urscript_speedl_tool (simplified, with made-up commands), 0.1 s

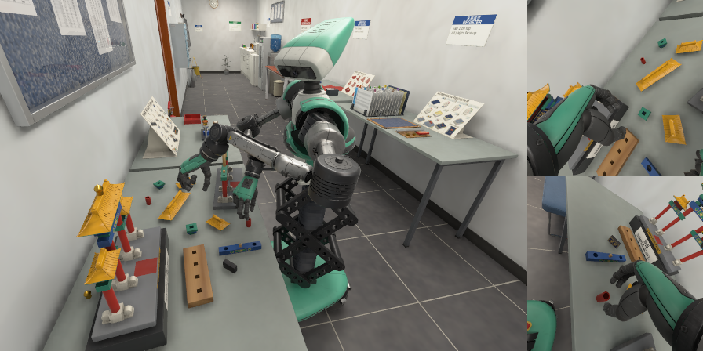R -40 605 768, 0 100 0, -42 0 -91, 41, tips 15 19 125, 24 75 126, 6 74 126, -10 40 66, -22 39 59. L -203 448 694, 0 100 0, 99 0 -13, 37, tips 15 -21 124, 24 -72 125, 7 -73 126, -10 -41 66, -21 -39 59. Base. Camera 672, 2 50 87, 100 -3 0

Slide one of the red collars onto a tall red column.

right: speedl(in_tool([-0.002, -0.003, 0.043, 0.00, 0.00, 0.00]), a=5)
right: rq_move(147)
right: set_thumb([0.000, 0.000, 0.000])
right: set_index([0.000, 0.000, 0.000])
right: set_middle([0.000, 0.000, 0.000])
right: set_ring([0.000, 0.000, 0.000])
right: set_little([0.000, 0.000, 0.000])
left: speedl(in_tool([0.000, 0.000, 0.000, 0.00, 0.00, 0.00]), a=5)
left: rq_move(158)
left: set_thumb([0.000, 0.000, 0.000])
left: set_index([0.000, 0.000, 0.000])
left: set_middle([0.000, 0.000, 0.000])
left: set_ring([0.000, 0.000, 0.000])
left: set_little([0.000, 0.000, 0.000])
set_base([0.000, 0.000, 0.00])
